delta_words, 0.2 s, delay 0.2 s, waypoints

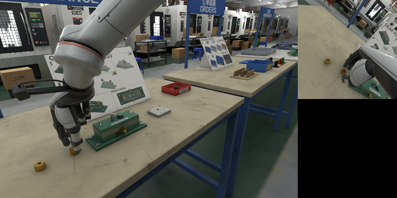R -232 292 424, 1 100 -1, -68 1 73, 30, tips 22 40 177, 33 92 178, 9 93 178, -14 57 94, -30 55 85. Camera 336, -1 36 93, 100 4 0

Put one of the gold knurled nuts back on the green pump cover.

R left 3 down 19 away 3 tipaway 0 close 10t500505500i500493500m500495500r500500500l500500500
